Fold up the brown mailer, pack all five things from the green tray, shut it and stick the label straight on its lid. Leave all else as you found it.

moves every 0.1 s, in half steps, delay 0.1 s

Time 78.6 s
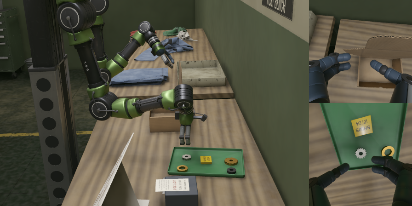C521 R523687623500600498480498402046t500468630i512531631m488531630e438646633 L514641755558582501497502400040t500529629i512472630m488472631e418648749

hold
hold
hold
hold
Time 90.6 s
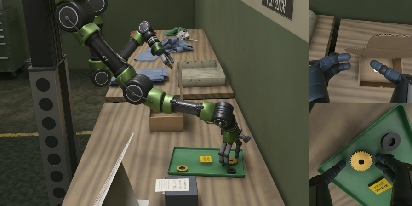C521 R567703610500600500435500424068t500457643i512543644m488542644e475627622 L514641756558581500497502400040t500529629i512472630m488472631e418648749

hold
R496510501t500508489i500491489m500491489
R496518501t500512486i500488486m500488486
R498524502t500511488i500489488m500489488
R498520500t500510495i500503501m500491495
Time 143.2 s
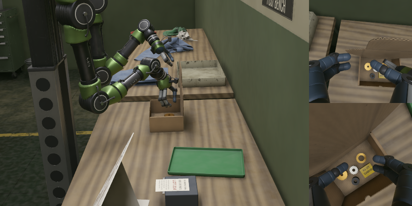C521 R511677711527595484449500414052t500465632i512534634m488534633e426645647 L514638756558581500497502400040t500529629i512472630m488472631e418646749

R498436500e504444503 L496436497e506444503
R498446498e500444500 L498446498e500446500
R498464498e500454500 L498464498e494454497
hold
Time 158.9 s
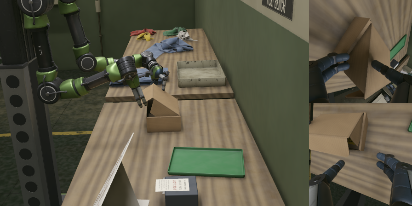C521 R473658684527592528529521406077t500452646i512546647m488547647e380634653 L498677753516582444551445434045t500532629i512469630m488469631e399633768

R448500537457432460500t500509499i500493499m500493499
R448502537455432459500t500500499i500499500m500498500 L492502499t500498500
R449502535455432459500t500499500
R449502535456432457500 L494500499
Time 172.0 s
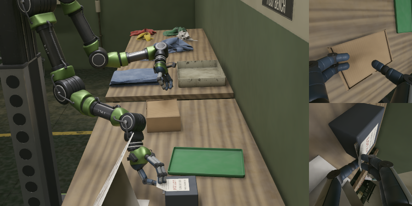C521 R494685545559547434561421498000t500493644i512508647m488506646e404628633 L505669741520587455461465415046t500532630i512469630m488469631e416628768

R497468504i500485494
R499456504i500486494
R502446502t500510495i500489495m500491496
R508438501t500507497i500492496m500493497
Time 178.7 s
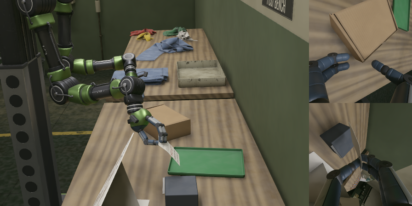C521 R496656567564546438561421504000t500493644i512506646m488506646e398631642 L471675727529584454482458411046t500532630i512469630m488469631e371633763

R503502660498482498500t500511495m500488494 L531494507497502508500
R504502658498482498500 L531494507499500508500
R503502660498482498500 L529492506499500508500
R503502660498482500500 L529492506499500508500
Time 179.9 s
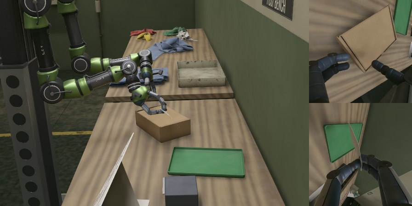C521 R499657646579543457556421525000t500493644i512506646m488506645e381634654 L486673730516586451485453413046t500532630i512469630m488469631e393633764

R505504660498482500500 L529494506499500508500
R505502660498482500500 L529492506499502508500
R503502660498482500500 L529492506499502506500
R506502658498482500500 L529492506499502506500
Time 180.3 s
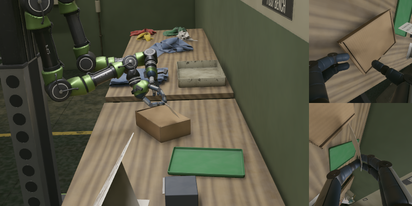C521 R500658672583542464553421531000t500493644i512506646m488506645e386633657 L491672731512586450487452413046t500532630i512469630m488469631e400632765

R504502654498482500500 L529492506499500506500
R504502642500484500500 L527494506499500508500
R501500605500488500500 L520496503
R499500563 L510496501
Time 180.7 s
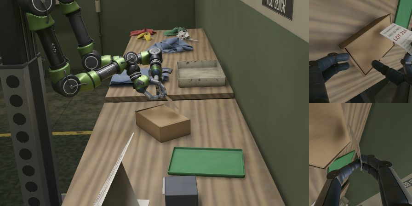C521 R501659697586541471550421537000t500493644i512506646m488506645e393632665 L496671732509586450489451414046t500532630i512469630m488469631e407631766

R498500526t500509496i500488494m500489495
R499498508t500506498i500491496m500492497 L498498498
R498498500502498500500 L498498498
Rm500492496
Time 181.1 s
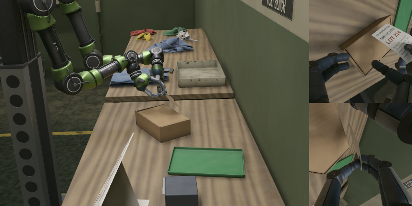C521 R501659703587541473549421538000t500493645i512506646m488506646e396631669 L497671732508586450489450414046t500532630i512469630m488469631e409630766

hold
hold
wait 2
L499498496
R496498497
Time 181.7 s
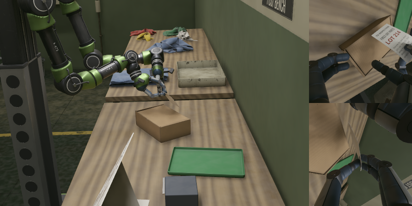C521 R501659703587541473549421538000t500493645i512506646m488506646e395631668 L497671732508586450489450414046t500532630i512469630m488469631e409630766

hold
hold
R498498498
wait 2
R488530488
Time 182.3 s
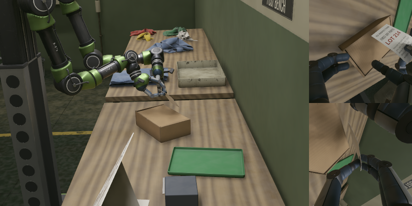C521 R501659702587541473549421538000t500493645i512506646m488506646e395631668 L498671732508586450489450414046t500532630i512469630m488469631e409630766

R477558479
R466572471
R462562472 L497498495
R465548477500500502500 L499500482500500498500
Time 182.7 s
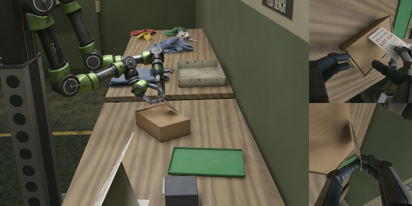C521 R498667699587541473549421538000t500493645i512506646m488506646e392632666 L498671732508586450489450414046t500532630i512469630m488469631e409630766

R468538483 L503504466499500496500
R476532486499500504500 L505508450
R481528489499500504500 L506510440499500494500
R485524492499500504500 L507510436499500494500
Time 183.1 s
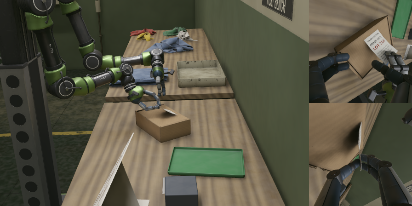C521 R493674697586542473550422538000t500493645i512506646m488506646e388633662 L498672727509586449488450414046t500532630i512469630m488469631e409630765

R487522492497500504500 L507512434499500494500
R489520494497500504500 L508512430
R492518497497500504500 L509512424501500496500
R494516497497500504500 L507514422
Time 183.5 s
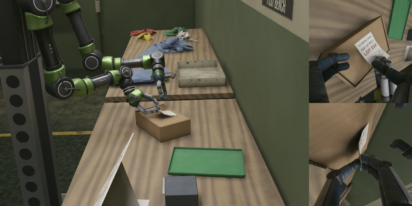C521 R491677696586544473552424539000t500493645i512506646m488506646e387633661 L500674716512585449487450414046t500532630i512469630m488469631e409630763

R496516497499500504500 L507514420
R496516497499500504500 L507514422
R496514497499500504500 L506512428
R496510499 L503508448
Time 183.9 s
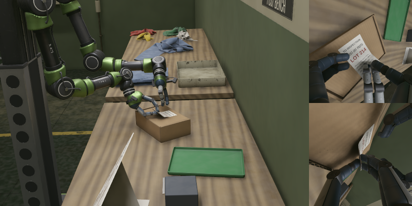C521 R491680695585546472553425539000t500493645i512505646m488506646e388633662 L502676703512585449486451414046t500532630i512469630m488469631e412630760

L503504468
hold
hold
hold
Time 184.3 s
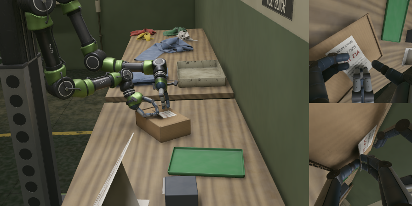C521 R491681695584546472554426540000t500493645i512506646m488506646e388633662 L502677698512585449486451414046t500532630i512469630m488469631e413629758

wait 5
R498500502 L497510490
L499520482
R498502502 L498530473
L497532475
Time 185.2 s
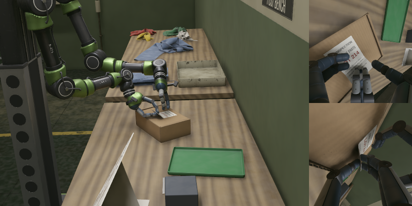C521 R491682695584546472554426540000t500493645i512505646m488506646e388633662 L502679697512585449486451414046t500532630i512469630m488469631e414629757

Rt500507497 L499528482
L499522490
R498500500t500508497i500490495 L499522496
Rt500510496i500489495m500490496 L500524498m500499501
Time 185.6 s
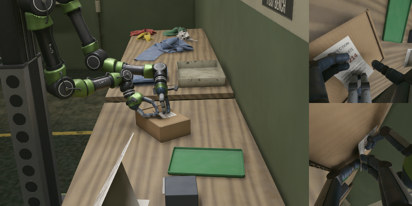C521 R490682695584546472554426540000t500493645i512505647m488506646e388633662 L503683694512586450486451414046t500532630i512469630m488470630e415628756

Rt500508497i500490495m500492496 L506516503
Rt500507497i500491495 L511510506496502501500m500497503
L523506509
Ri500490495 L530506514m500494504
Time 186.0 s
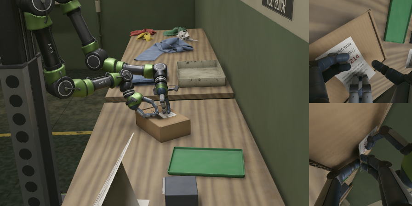C521 R490682695584546472554426540000t500493645i512506647m488505646e388633662 L503683694512586451487453413044t500532630i512469630m488473628e416628756

L534506519m500492504
L529510520m500490504
L522516515m500489504
L513522510m500487504
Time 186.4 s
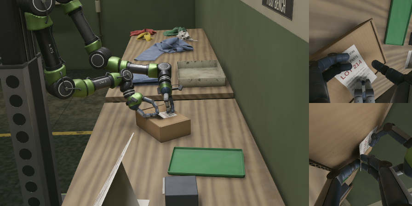C521 R490682695584546472554426539000t500493645i512506646m488505645e388633662 L508683696512586450486452413043t500532630i512469630m488475629e421626756

L507530507m500486504
Rt500508496i500488494 L503534505m500484504
Rt500510495i500486493m500491496 L502534502m500482505
Rt500512495i500485493m500490496 Li500499501m500479505
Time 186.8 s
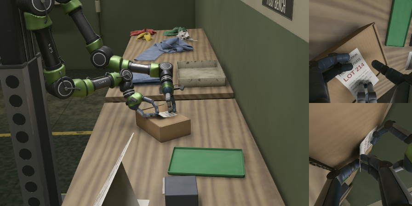C521 R490682695584546472554425539000t500493645i512507647m488505645e388633662 L510684697512586451487453413041t500532630i512470630m488478629e424625756

Lm500477505
Rt500511495 Li500498502m500476506
Ri500485492m500490495 Lm500474506
Li500497502m500473506
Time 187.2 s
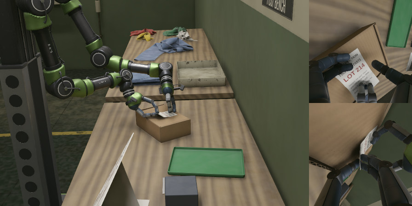C521 R490682695584546472554425539000t500493645i512507647m488505646e388633662 L510684697513587452487454412041t500532630i512470630m488478629e423625756

R497502495497500506500t500506498i500492497m500495498 Lm500471505
R489502492492500511500t500501500i500500501m500500501 Lm500470505
R484502488490500517500t500498500i500501500m500502500 Lm500469504
R476502482487502520500t500497500i500501499m500503500 Lm500468504
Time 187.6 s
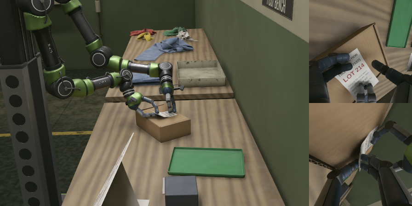C521 R490682695584547472555427540000t500493645i512509648m488505646e388633662 L510684697513587453488454412042t500532630i512469631m488476630e423625756

R471500478489502521500t500496499i500501498m500505499 Lm500467504
R462498472492502515500t500491499i500505498m500508500 Lm500467504
R456498469t500488500m500508501 Lm500466504
R448498466495502505500t500486500i500501498 Lm500466504
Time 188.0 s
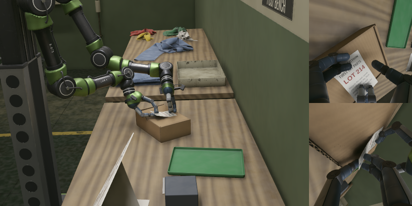C521 R488682694579553470561434544003t500492645i512516648m488509645e389632663 L511684697513587453488454412043t500532630i512469631m488474630e423625756

R459494476t500494501 Lm500467504
R467496479497500504500t500499500i500499500
R476498484t500502500m500501500 Li500501499
Rt500502500 Lm500471505
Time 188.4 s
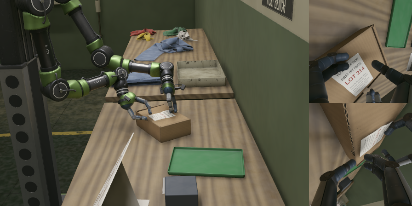C521 R479681688578554468563436545018t500481645i512517646m488515646e383633658 L511683697513587453486454412047t500532630i512467632m488469630e425624755

Lm500471505
R500502500 Lm500472505
hold
Lm500473505
hold
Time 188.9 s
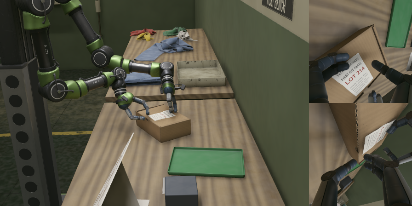C521 R477681687577555468563437545016t500482645i512516646m488515646e382634657 L511683697513587452486454412046t500532630i512468631m488469630e425624755

hold
R506502503 Lm500474506
R508502503
R508504503
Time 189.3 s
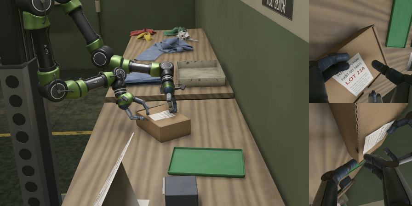C521 R477681688577555468563437545016t500482645i512516646m488515646e382634657 L511683697513587452486454412046t500532630i512468631m488470630e425624755

Lm500474506
Lm500474506
hold
Lm500475506
hold
R506494501502498502500 L490528503
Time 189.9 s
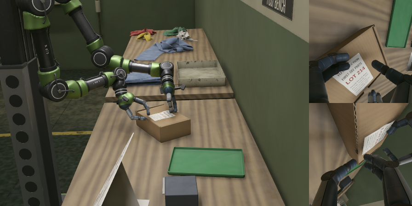C521 R478681688577555468563437545016t500482645i512516646m488515646e382633657 L511683697513587453486454412046t500532630i512468631m488470630e425624755

R512480504507492505500 L490516499
R521476507515484510500 L488512496
R533480511524472516500 L488512498
R541490512532464519500 Lm500478505
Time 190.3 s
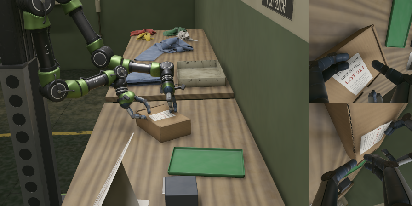C521 R479679688577558473563437546016t500482645i512516646m488515646e382634657 L511683697512587452486454413047t500532630i512468631m488468631e424625755

R545496512535458521500
R546498515537458523500 Lm500480504
R548498515537456523500 Lm500481504
R548500515539458524500 Lm500482504
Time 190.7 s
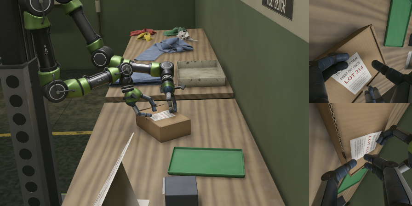C521 R486679691572569500561436547016t500482645i512516646m488515646e383634656 L511682697512586451485452413048t500532630i512468631m488466632e424625756

R548500515539456524500
R546504515533462521500 Lm500483504
R540514514526470516500 Lm500484504
R529526510519480511500
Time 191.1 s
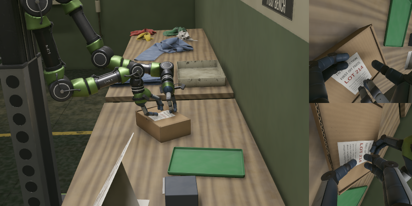C521 R494679694558575531558434548016t500482645i512516646m488516646e391633658 L511682697512586450485452413048t500532630i512468631m488466632e424625756

R516530504 Lm500485504
R503526494
R488518482t500499501 Lm500486503
R480514473
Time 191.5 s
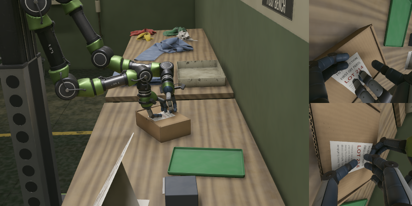C521 R498682696552574543557433547012t500486644i512516646m488516646e396632658 L511682697512586450485452413048t500532630i512468631m488467632e424625756

R475510466498500500500t500493503 Lm500487503
R471508465t500491503
R469506465t500489504 Lm500487503
R474508470t500488504
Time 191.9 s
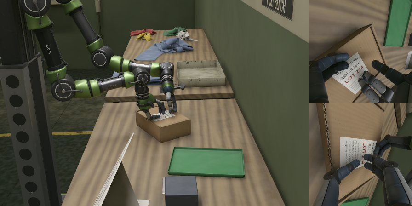C521 R495683691552574543557433547009t500490643i512516646m488516646e392633656 L511682697512586450485452413047t500532630i512468631m488467632e424625756

R482508481t500486504 Lm500488503
R489508490t500486504
Rt500484504 Lm500489503
Rt500483505
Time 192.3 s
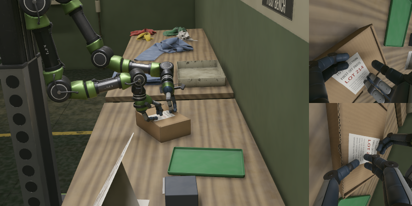C521 R492683688552574543557433548009t500489644i512516646m488516646e389633655 L511682697512586450485452413047t500532630i512468631m488467632e424625756

Rt500482505 Lm500489503
Rt500482505 L492516501498496502500m500490503
Rt500481505 L494512501502486498500
Rt500480505 L494508499507472495500
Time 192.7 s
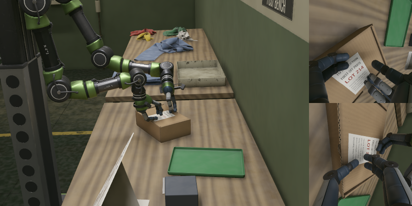C521 R492683688552574543556433548011t500488644i512516646m488516646e389633655 L511683697513586451486453413047t500532630i512468631m488468631e424625756

Rt500479504 L494502499511462492500
L492496499513458492500m500491503
Rt500478504 L488492498513458492500m500492502
L480490495511462492500m500495501
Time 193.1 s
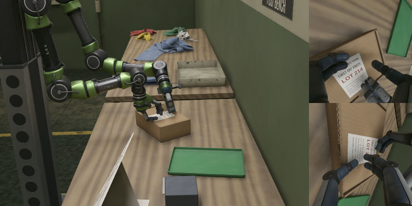C521 R492683688552574543556432548012t500486644i512516646m488516646e389633655 L511682697524589461502460408049t500532630i512468631m488464633e415628756

Rt500477505 L463492491507474493500m500498500
L450498485m500504498
Rt500477505 L453514487m500508498
Rt500476505 L471526494m500508498
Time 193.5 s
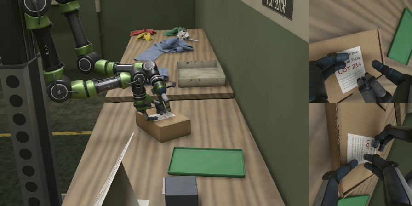C521 R492682688552574543556432548013t500485645i512516646m488516646e389633655 L505682696532590469513463408050t500532630i512468631m488462633e405631757

L495524505
Rt500476504 L513516520
Rt500476504 L524510530
Rt500475504 L529508535m500497501
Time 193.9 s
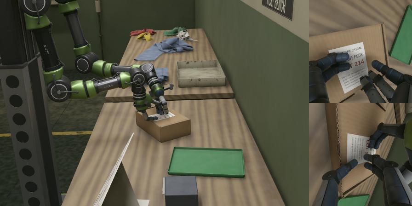C521 R492682688552574543556432547014t500485645i512516646m488516646e389633655 L504684697532590469513464408045t500532630i512468631m488472630e402632757

L531506537
R493514495 L531506535m500494502
R492500499t500474504 L523506525m500493503
R493486507 L512506514m500492503
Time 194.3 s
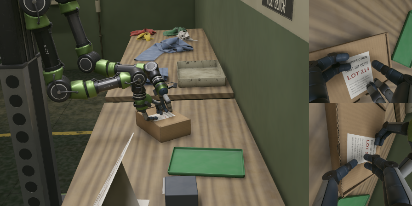C521 R492682688552574543556432547014t500484645i512516646m488516646e389633655 L509684702532590470514464408044t500532630i512468631m488473629e406631758

R496484528 Lm500491503
R501492551 Lm500490504
R504500569t500486502 Lm500490504
R508508574t500492501 Lm500489504
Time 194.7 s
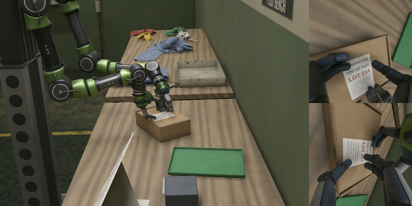C521 R492679692552574542557433548029t500470648i512516646m488516646e390633656 L510684703532590470514464408045t500532630i512468631m488472629e407631758

R510522560t500496501
R507534539t500499501 Lm500488504
R496538516t500500501
R484534500t500498501 Lm500487505
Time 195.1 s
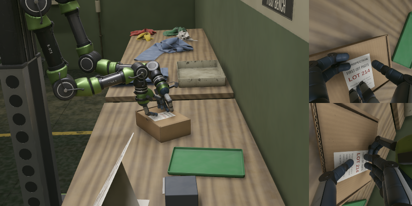C521 R494680701552575542557434548021t500478647i512516646m488516646e393632658 L510684703532590470514464408045t500532630i512468631m488472629e407631758

R473528490t500495502 Lm500487505
R466522485 Lm500486505
R458518480t500488504 Lm500485505
R459514478t500485504 L499506504
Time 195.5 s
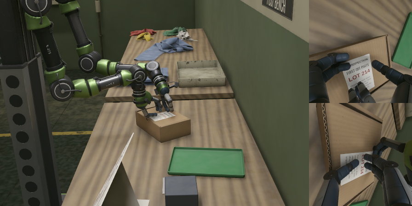C521 R491683699552574543557433548010t500488644i512516646m488516646e391633657 L510684703532590470514464408045t500532630i512468631m488472629e407631758

R466512483500502502500t500483504 L496494497m500484505
Rt500482504 L492482487
Rt500481505 L486482468m500485504
Rt500480505 L483486449m500490502
